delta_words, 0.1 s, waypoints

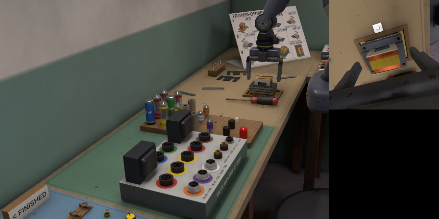R 375 456 1436, 0 100 0, 89 0 -45, 110. Base. Camera 1329, -2 37 93, 100 7 0

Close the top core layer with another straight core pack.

R left 20 up 50 ccw 11 B500500500
